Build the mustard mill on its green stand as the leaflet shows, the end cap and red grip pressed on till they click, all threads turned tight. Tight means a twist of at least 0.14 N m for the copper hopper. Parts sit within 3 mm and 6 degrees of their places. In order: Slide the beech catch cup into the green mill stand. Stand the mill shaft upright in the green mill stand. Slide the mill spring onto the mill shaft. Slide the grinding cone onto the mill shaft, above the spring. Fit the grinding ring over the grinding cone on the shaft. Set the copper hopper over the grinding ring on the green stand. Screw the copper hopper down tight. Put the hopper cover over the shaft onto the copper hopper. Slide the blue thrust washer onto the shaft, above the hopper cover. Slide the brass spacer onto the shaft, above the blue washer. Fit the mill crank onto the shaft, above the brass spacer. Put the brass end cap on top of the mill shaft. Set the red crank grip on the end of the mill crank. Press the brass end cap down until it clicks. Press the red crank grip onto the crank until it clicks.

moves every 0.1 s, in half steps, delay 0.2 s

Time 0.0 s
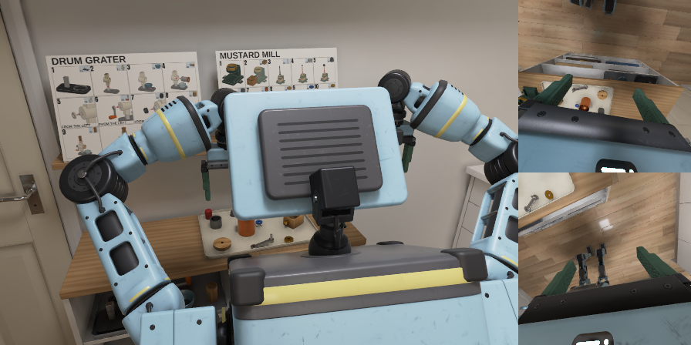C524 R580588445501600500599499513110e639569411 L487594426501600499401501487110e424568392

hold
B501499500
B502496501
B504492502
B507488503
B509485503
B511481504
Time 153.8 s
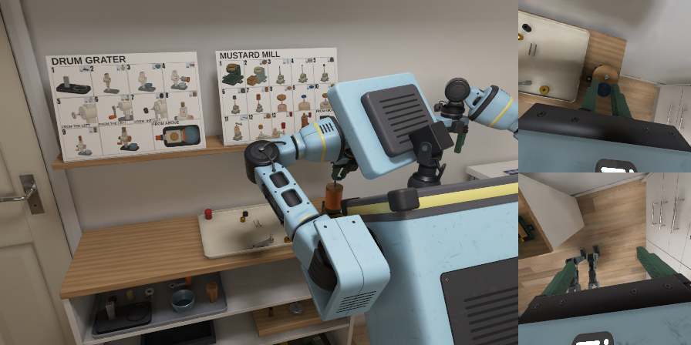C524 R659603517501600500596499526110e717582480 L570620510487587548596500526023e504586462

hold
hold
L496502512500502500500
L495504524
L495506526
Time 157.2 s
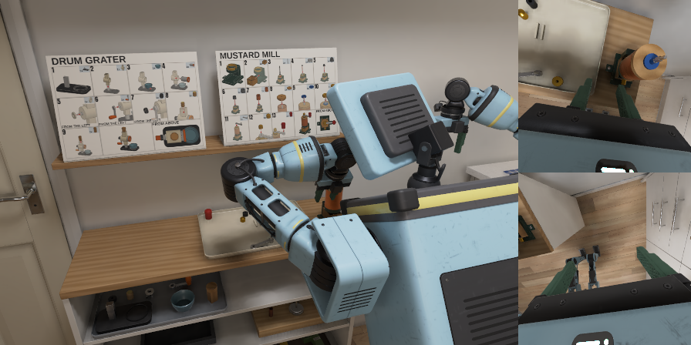C524 R659603517501600500596499526110e717583480 L555636496490591541597499525044e488595454

L422570473497500500500e439538431
L426568469496500499500
L433564466496500499500
L449550471496500499500
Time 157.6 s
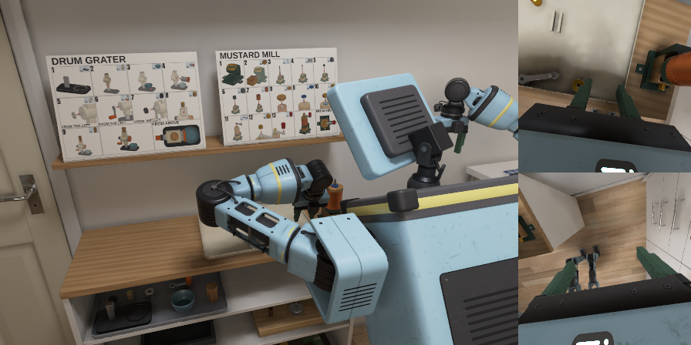C524 R659603517501600500596499526110e717583480 L537652491491592539597499525044e473605440

L467532480
L483516489
hold
hold
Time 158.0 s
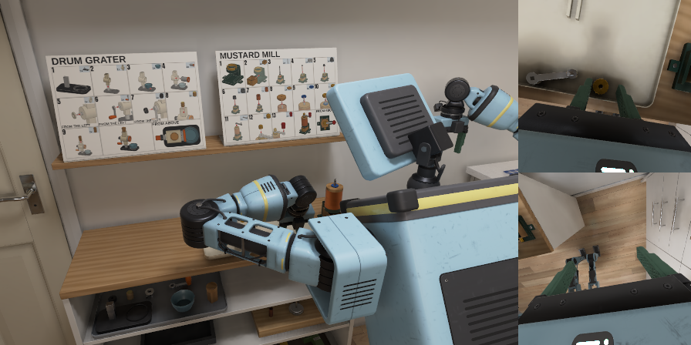C524 R659603517501600500596499526110e717583480 L527661485492593537597499525044e465612427

hold
hold
L499510502499498502500
L496522502
L496526502
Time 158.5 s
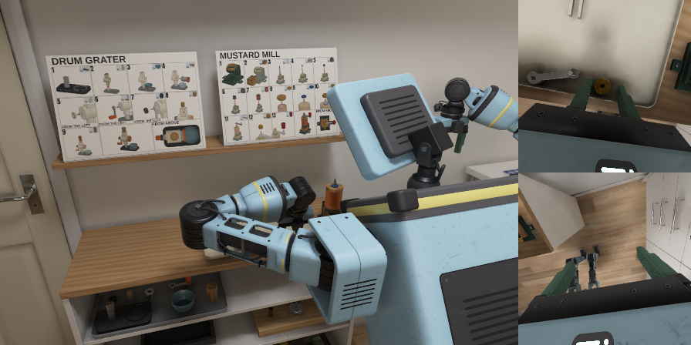C524 R659603517501600500596499526110e717583480 L527662485491593537597499525044e464613426

L499522502498500499500
L500512500
L500504500
hold
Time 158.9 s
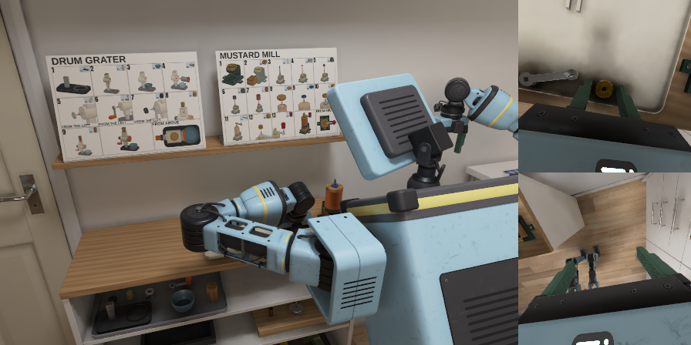C524 R659603517501600500596499526110e717583480 L526667485491593536597500526044e465615427

hold
L500502500500500500480
hold
hold
hold
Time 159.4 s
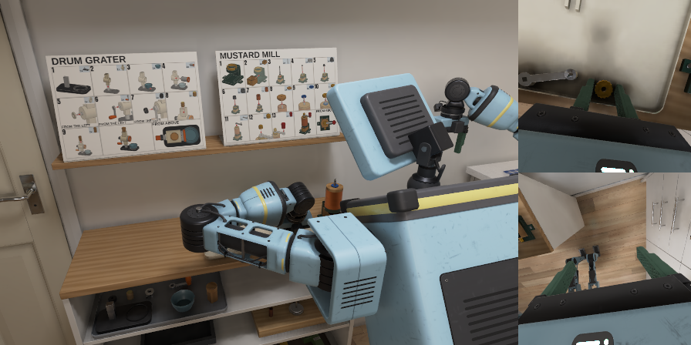C524 R659603517501600500596499526110e717583480 L526667485491593536597499525032e464615427

hold
L500502500500500500492
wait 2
L502488501
L505474504
L521456516
L541440526e530464553
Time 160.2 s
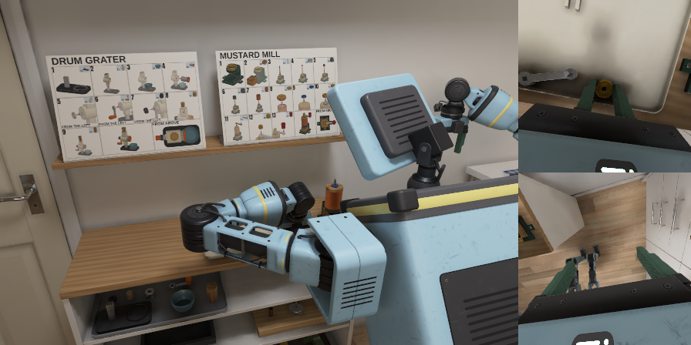C524 R659603517501600500596499526110e717583480 L526666485491593536597499526031e465615427

L560426531e542450570
L571414532
L577412531
L580412531
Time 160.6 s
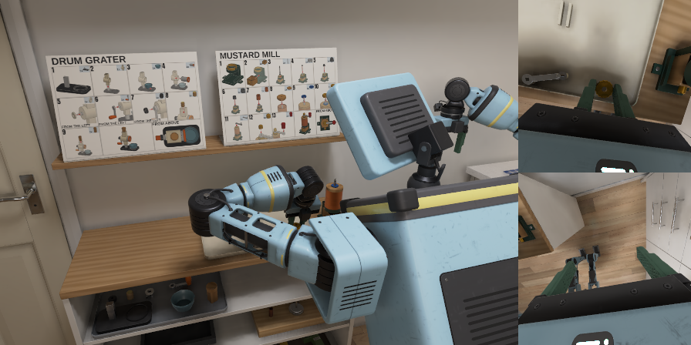C524 R659603517501600500596499526110e717583480 L535653490491593536597499526031e470607437

L581416532
L582420538
L582430548500500500500e584450552
L576440555e584456544
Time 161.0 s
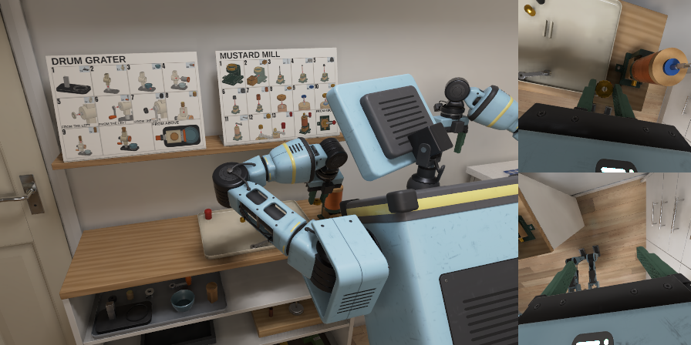C524 R659603517501600500596499526110e716583480 L552634497491593536597500525031e485595452

L557458554e569472532
L536478542e545486520
L515490524
hold
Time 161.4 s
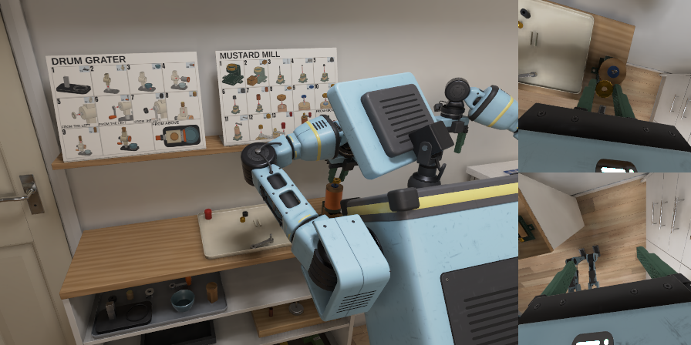C524 R659603517501600500596499526110e717583480 L569621508491593535597500526031e503586462

hold
L500500500
hold
hold
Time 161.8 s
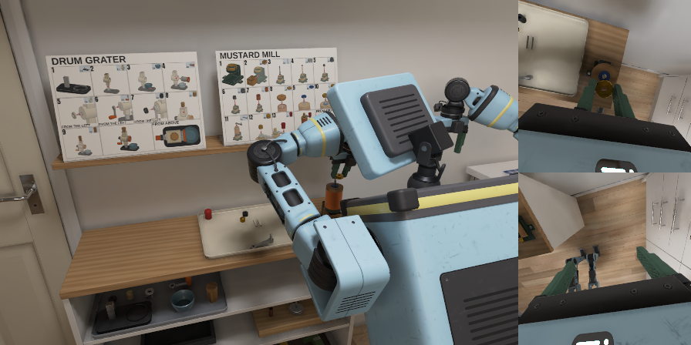C524 R659603517501600500596499526110e717583480 L570620511491593536597500525031e506586463

hold
L497500510
L494502521
L492502524
L493502522502500501500
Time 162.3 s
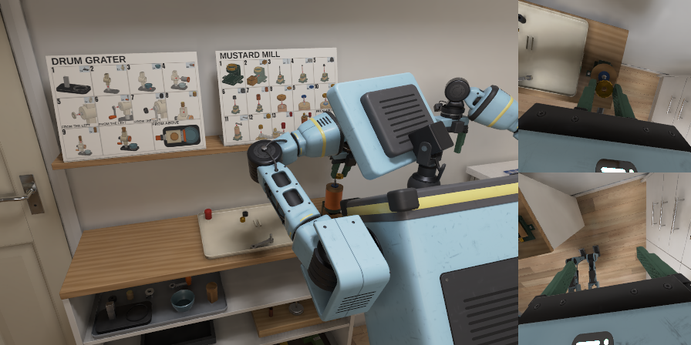C524 R659603517501600500596499526110e717583480 L570620512491593536597500526031e506586463

L496504515
L499510504
L500516500
L500520500
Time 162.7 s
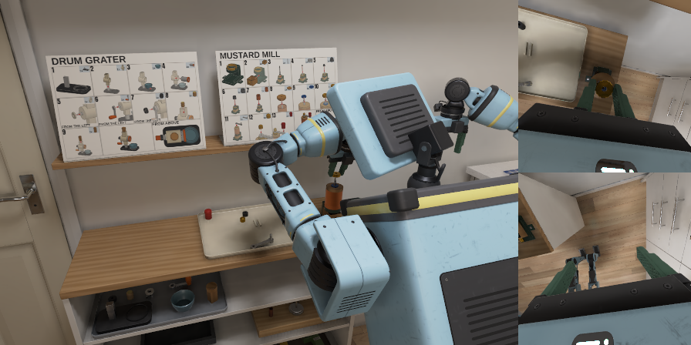C524 R659603517501600500596499526110e717583480 L569620516490593536597500525031e507587464

L500524500
L500524500
L498526499
L500534500
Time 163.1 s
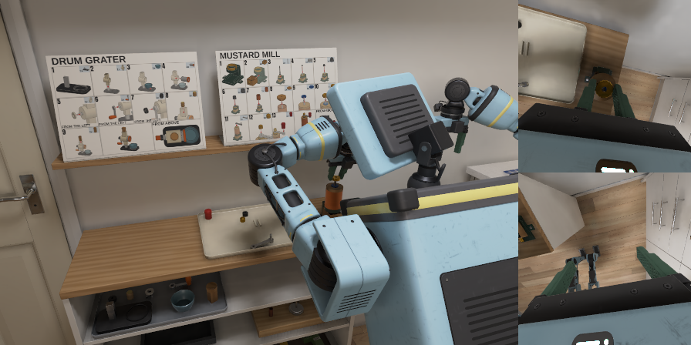C524 R659603517501600500596499526110e717583480 L569624517490593536597500526031e506589464

L500526503
hold
hold
hold
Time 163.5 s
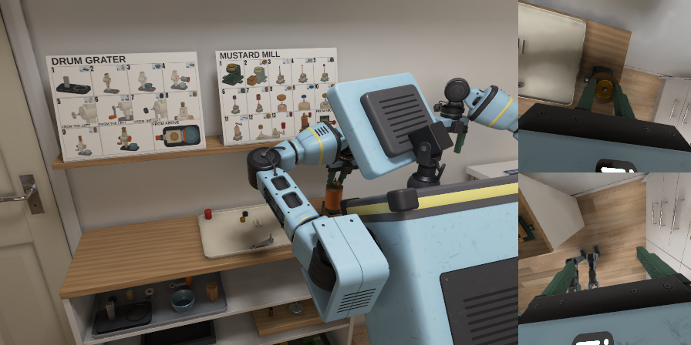C524 R659603517501600500596499526110e717583480 L569629516490593536597500525031e505591465

L500498500500500500510
L500498500500500500507
L500500500
hold
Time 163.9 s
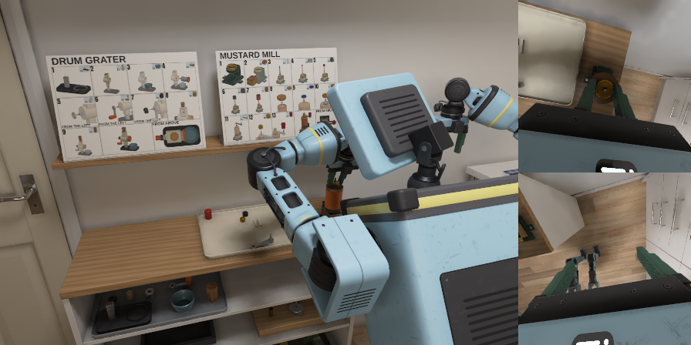C524 R659603517501600500596499526110e717583480 L569629516490593536597500525038e505591465

hold
hold
L503484490
L505470476498498499500
L495466461495488496500
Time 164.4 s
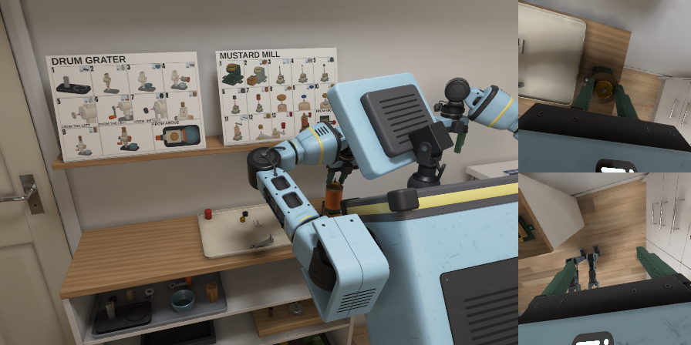C524 R659603517501600500596499526110e717583480 L569629516490593536597500525038e505591465

L479476449490478497500e483464477
L451500440485464493500e462466464
L423526436480452490500e438498460
L408544442481448488500e428526460
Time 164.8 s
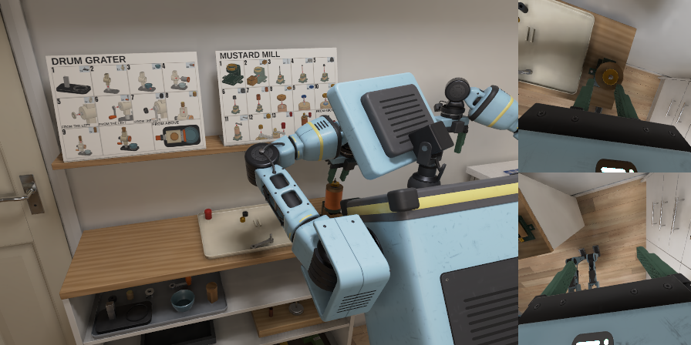C524 R659603517501600500596499526110e717582480 L568623508489594531594500534038e504586462

L404552452484444488500e421536452
L402556460487440490500e426538449
L401554467492436494500e431532442
L402554470497430498500
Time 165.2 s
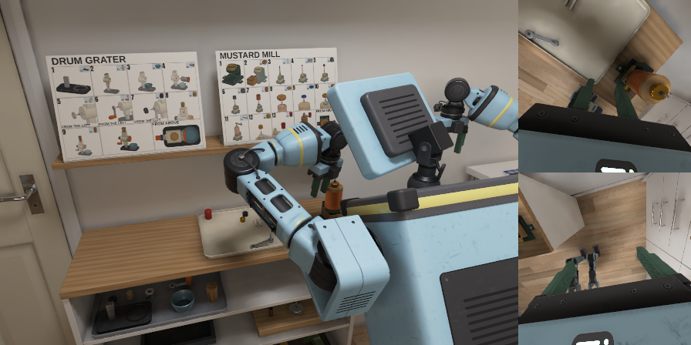C524 R659603517501600500596499526110e717583480 L549631496488598514574499567038e488589452

L402556473500424500500
L404562474500418500500
L411568472501414496500
L424572467501414488500e456536429
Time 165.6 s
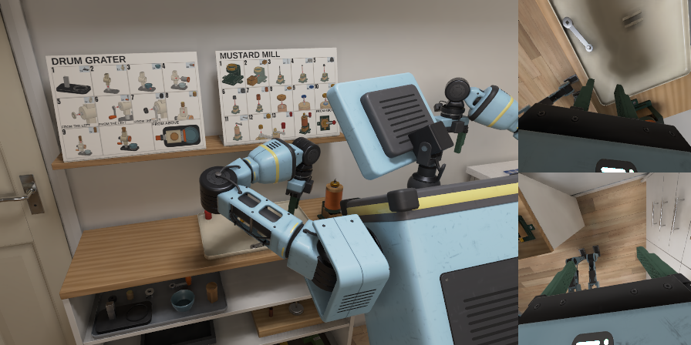C524 R659603517501600500596499526110e717583480 L527643489486599504529500596038e474597439

L437574464503418482500
L459560468505434484500
L477540477506454489500
L490518490505476494500
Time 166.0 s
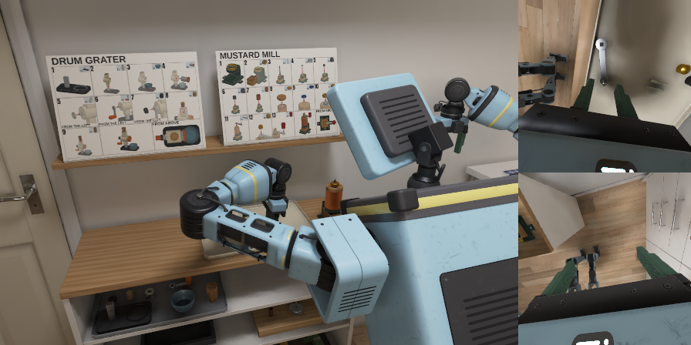C524 R659603517501600500596499526110e717583480 L509659483494600498465500594038e464606424

hold
L502500501
hold
hold
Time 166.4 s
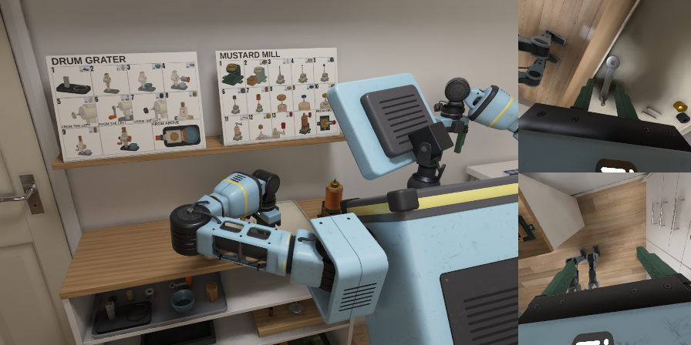C524 R659603517501600500596499526110e717583480 L506664480500600500445500583038e461610416

L496514502500500500481
L494524505
L491526506
hold
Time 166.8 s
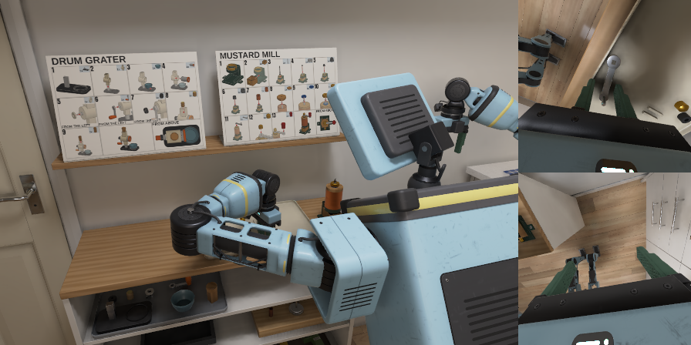C524 R659603517501600500596499526110e717583480 L506665480501600500445500584028e461610417

L493524502500502503500
hold
hold
L493524502502500501500
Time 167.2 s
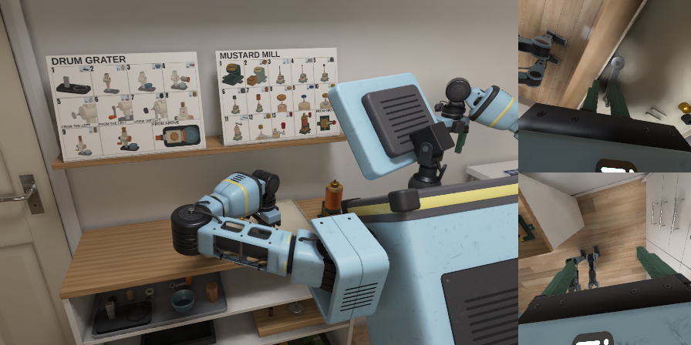C524 R660603517501600500596499526110e717583480 L506665480501600499446501584020e461610417

hold
hold
L496510502
L499498502
L498490503
